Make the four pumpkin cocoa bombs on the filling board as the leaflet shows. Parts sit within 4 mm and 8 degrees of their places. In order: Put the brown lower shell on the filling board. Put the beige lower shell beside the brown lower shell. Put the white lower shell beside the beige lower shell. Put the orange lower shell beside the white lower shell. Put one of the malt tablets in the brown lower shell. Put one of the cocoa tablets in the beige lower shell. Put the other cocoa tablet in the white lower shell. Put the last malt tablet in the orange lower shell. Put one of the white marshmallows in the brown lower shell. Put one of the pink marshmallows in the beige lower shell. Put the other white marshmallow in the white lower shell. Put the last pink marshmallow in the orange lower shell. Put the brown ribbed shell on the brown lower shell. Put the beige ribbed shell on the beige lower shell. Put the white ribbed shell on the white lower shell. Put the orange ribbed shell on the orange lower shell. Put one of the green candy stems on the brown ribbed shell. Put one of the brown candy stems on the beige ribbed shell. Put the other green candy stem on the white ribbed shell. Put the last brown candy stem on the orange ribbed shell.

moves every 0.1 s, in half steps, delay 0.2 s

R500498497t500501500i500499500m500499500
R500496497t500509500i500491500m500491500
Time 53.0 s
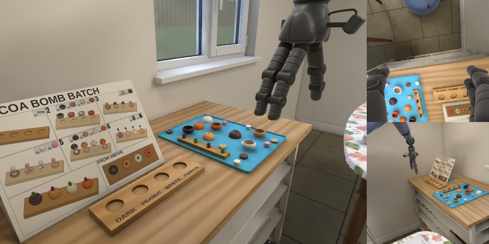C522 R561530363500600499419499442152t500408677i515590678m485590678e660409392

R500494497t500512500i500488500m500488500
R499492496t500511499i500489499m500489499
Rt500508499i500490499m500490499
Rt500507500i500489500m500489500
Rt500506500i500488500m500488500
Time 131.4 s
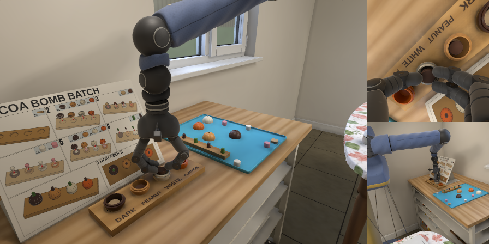C522 R487589389500600500400500499017t500479659i515517660m485518660e572461439

Rt500496500i500504500m500504500
Ri500505500m500505500
hold
hold
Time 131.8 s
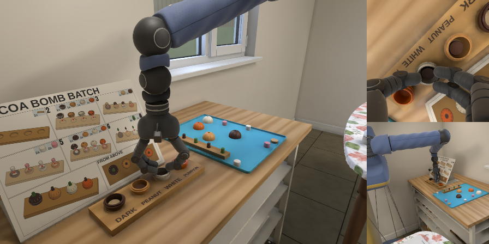C522 R487589389500600500400500499023t500475659i515521660m485522660e572461439

hold
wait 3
R506482501t500503499i500499499m500499499
R518466507t500505499i500497499m500497499
R546462523500502500500t500502500i500499500m500499500
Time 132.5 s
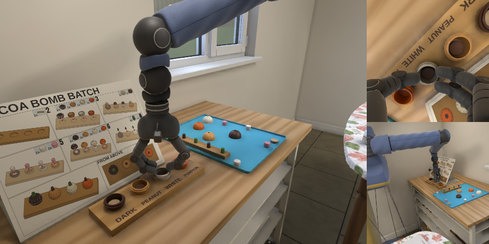C522 R487588389500600500400500499026t500475658i515523660m485524660e572460440

R573470539500506500500t500502500i500498500m500498500e568478546
R589478550500506500500t500503499i500497499m500497499e583482552
R596484552500506500500t500499500i500499500m500499500e590486551
R598492551499508498500t500498501i500501501e599496552
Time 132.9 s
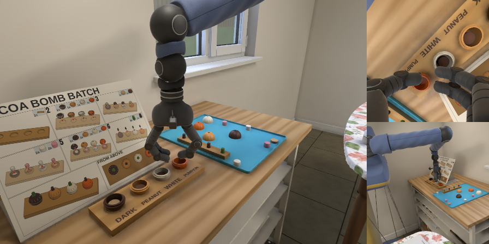C522 R501582397499600501400499502020t500479658i515521660m485521660e586455449

R596494552499508498500e600496547
R596496552499508498500e596494539
R596496552500508497500
R596498552500508497500
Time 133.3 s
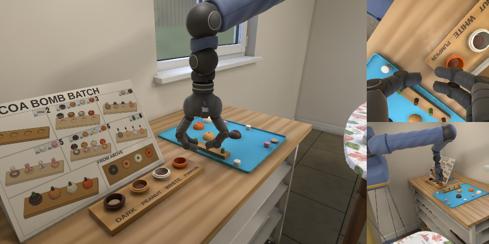C522 R522581409499600500400499508021t500477659i515521660m485521660e608453459

R596500552500506500500
R596498552500508500500e611494525
R597498554500508497500
R596496552500508497500
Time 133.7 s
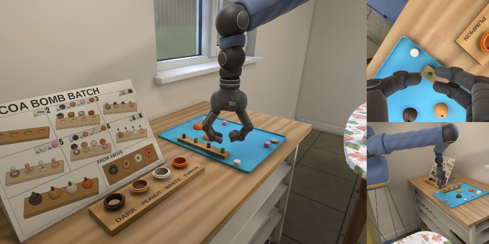C522 R543581421499600500401499513021t500477659i515521660m485521660e631452465

R596498552499508498500e614500510
R596498552500508500500e615498504
R596500552502506499500e615498502
R596502552502506499500e613502496
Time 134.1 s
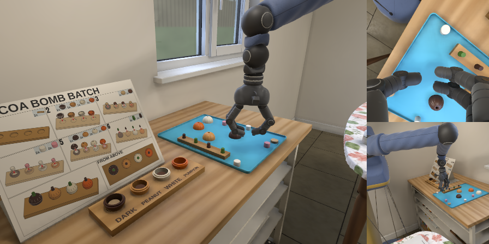C522 R567581434499600500402499520021t500477659i515521660m485521660e656451468

R595504550500506500500e611504490
R588510545499506498500
R575514541500506497500
R548524526
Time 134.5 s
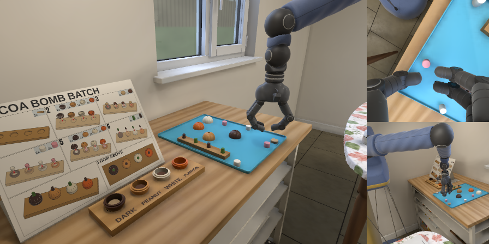C522 R584582444499600499403499523021t500477659i515521660m485521660e680452466

R521524511
R504516499
hold
hold
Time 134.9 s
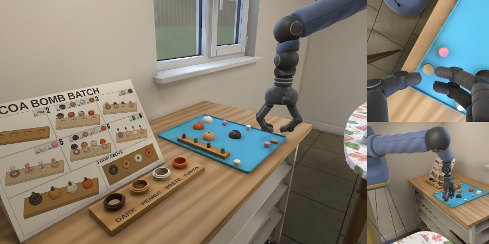C522 R591587448500600500403500525021t500477659i515521660m485521660e686455465

R500496497
hold
hold
R499496498
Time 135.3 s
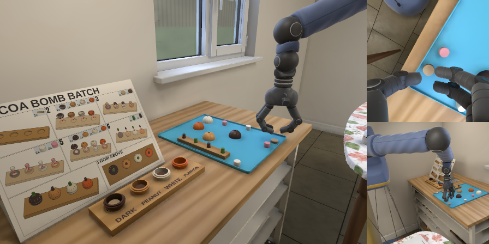C522 R591587448500600500403500525021t500477659i515521660m485521660e686455465

hold
R499496498
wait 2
R499508498
R498522497
R498530497e494514502
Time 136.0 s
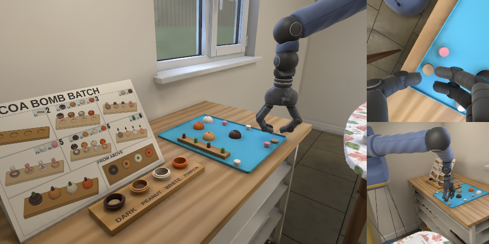C522 R591588448500600500403500525021t500477659i515521660m485521660e686455465

R499530498
R499524498501500502500
R500514497
R496506498
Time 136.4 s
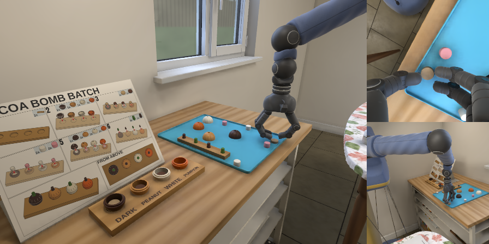C522 R590595448500600500403500525021t500477659i515521660m485521660e684458466

R487500500
R483498501
R484498502
R486498501
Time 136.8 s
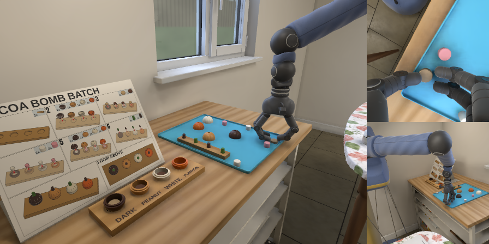C522 R589596449500600500403500525021t500477659i515521660m485521660e682459466

R486498501
R486498501
R484498499
R484498499
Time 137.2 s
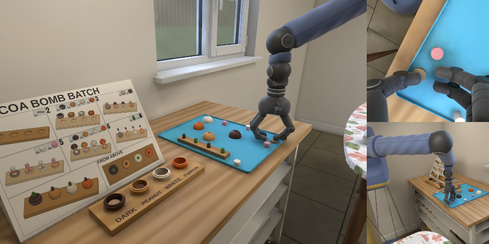C522 R585596450500600500403500525022t500477659i515521660m485521660e679459466

R486498501
R487498503
R487498503
hold
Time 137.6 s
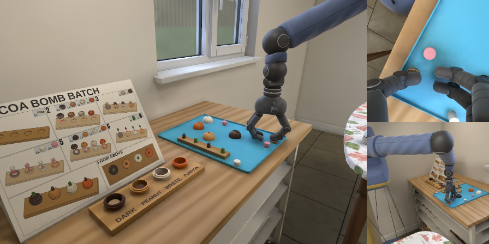C522 R582596450500600500403500525022t500477659i515521660m485521660e676460467

R500498497
hold
hold
hold
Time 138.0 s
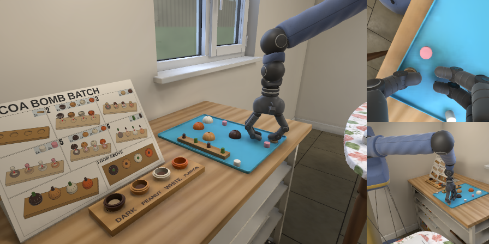C522 R582596451500600500403500525021t500477659i515521660m485521660e676460467

hold
hold
R500484497
R502468496e509482498
R508448494e518470497
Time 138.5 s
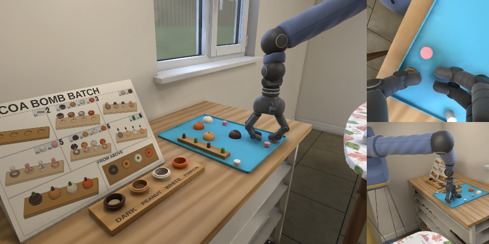C522 R582595451500600500403500525022t500477659i515521660m485521660e676459467

R517438492e531470494
R534454489e547480492
R546482487e551496491
R533506490e529506495
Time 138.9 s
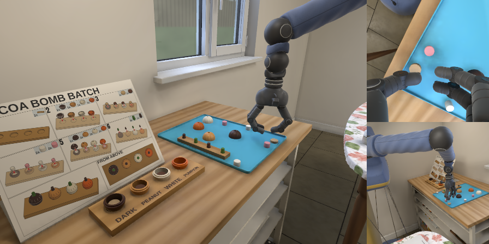C522 R585585450499600500403499525022t500477659i515521660m485521660e682453466

R514518495
R502514496
hold
hold
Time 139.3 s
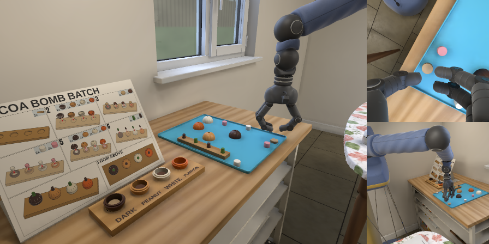C522 R591587448500600500403500525022t500477659i515521660m485521660e686454465

hold
hold
hold
R499508498
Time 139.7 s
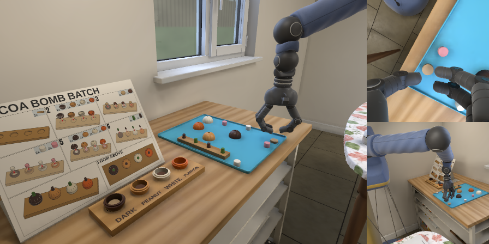C522 R591587448500600500403500525022t500477659i515521660m485521660e686454465

R499522498
R499530498
R499530498
R500524497
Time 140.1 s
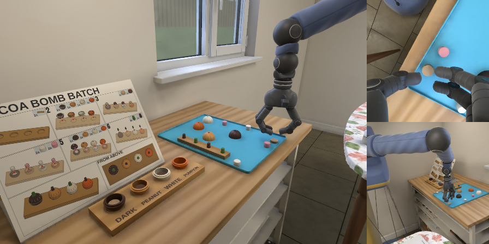C522 R590592449500600500403500525022t500477659i515521660m485521660e685457465

R500514497
R495506496
R487500500
R484498502
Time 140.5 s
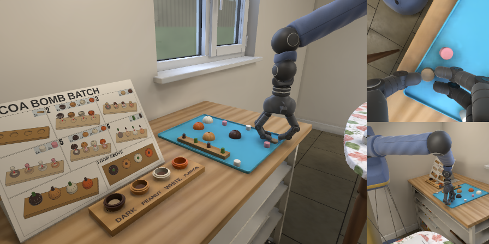C522 R590596448500600500403500525022t500477659i515521660m485521660e684460466

R484498502
R486498501
R486498501
R486498501e488498501
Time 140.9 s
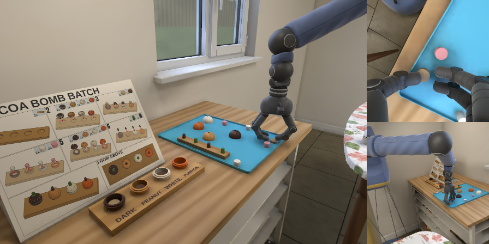C522 R587596449500600500403500525022t500477659i515521660m485521660e681460466

R486498501e484496502
R484498502
R486496501
R486496501
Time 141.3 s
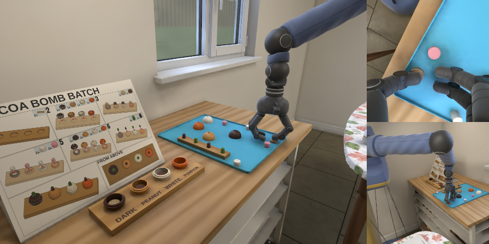C522 R584596450500600500403500525022t500477659i515521660m485521660e677459467

R487498500
hold
R500498497
hold
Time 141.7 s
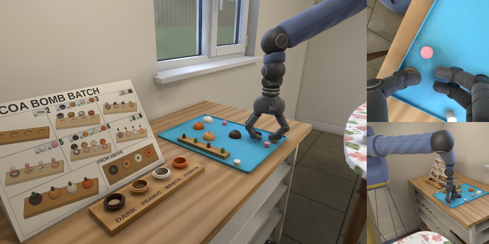C522 R581596451500600500403500525022t500477659i515521660m485521660e675459467

hold
hold
hold
hold
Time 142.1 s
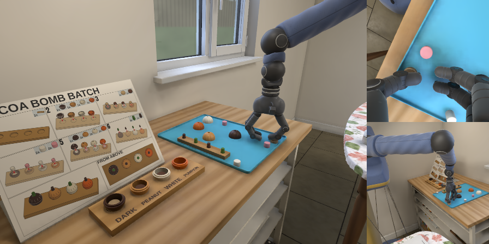C522 R582596451500600500403500525021t500477659i515521660m485521660e675459467

R500484497
R502466496
R508448494
R517440492
R533454490e539476492
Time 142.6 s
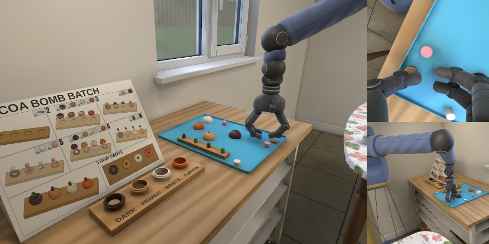C522 R583590450500600500403500525022t500477659i515521660m485521660e678456467

R546482487
R534506489
R515518493
R500512497
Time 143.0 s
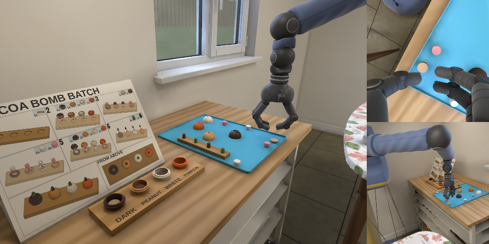C522 R590585449499600500403499525022t500477659i515521660m485521660e686454465

hold
hold
hold
hold
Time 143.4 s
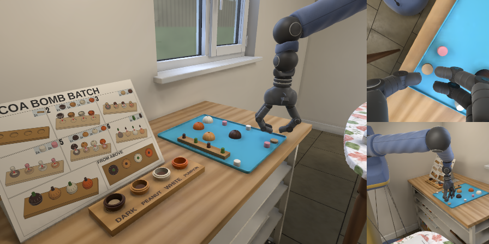C522 R590587449500600500403500525022t500477659i515521660m485521660e686455465

R500510497
R500522497
R500530497
R500530497
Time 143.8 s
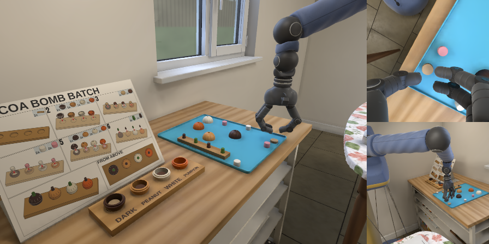C522 R591589448500600500403500525022t500477659i515521660m485521660e685456465

R500524497
R499516496
R493506498e491502502
R488500501
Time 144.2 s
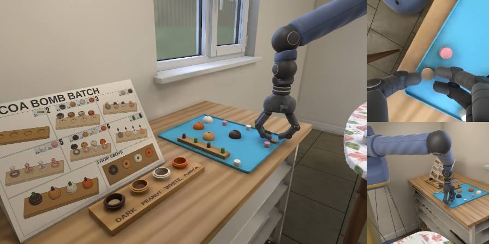C522 R591595449500600500403500525022t500477659i515521660m485521660e684460466

R484496502
R484496502
R486496501
R486498501
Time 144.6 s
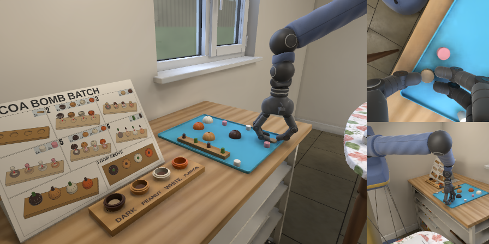C522 R588596449500600500403500525022t500477659i515521660m485521660e681459466

R484498499
R484496499
R484498502
R484498502
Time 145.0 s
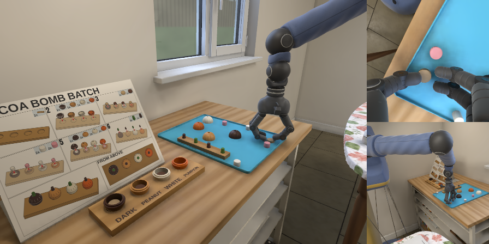C522 R585596450500600500403500525022t500477659i515521660m485521660e678459467

R486496501
R487498500
R494498499
R500496497
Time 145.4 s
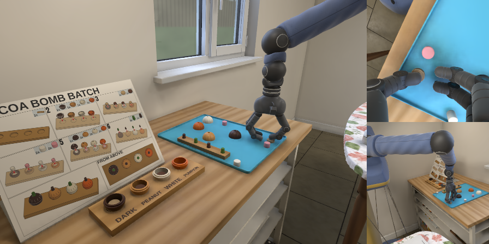C522 R582596451500600500403500525022t500477659i515521660m485521660e675460467

R503498498
hold
hold
hold
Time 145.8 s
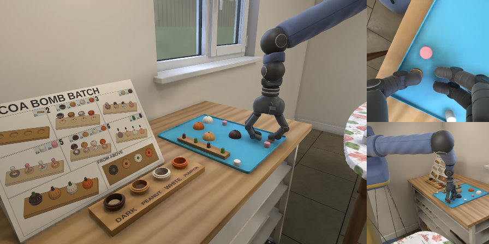C522 R582596451500600500403500525021t500477659i515521660m485521660e676460467

R500480497t500497500i500502499m500503500
R500462497500496500500
R502452496500482500500t500498500i500502500e513470497
R506454495500470500500e513468497
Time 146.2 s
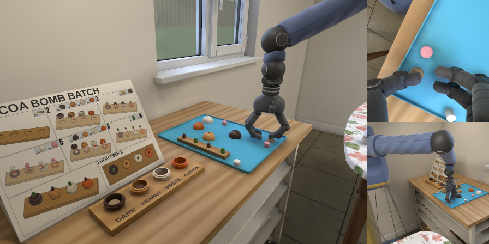C522 R582591451500600500402500522026t500475659i515523660m485523660e677458467

R518460494500468500500
R528472494500470500500
R527500492499482498500
R514514495
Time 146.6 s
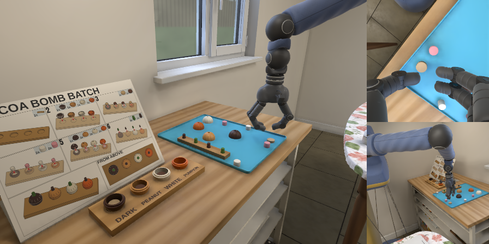C522 R586585450499600500400499500026t500475659i515523660m485524660e682452466

R505514496
R500504497
hold
hold
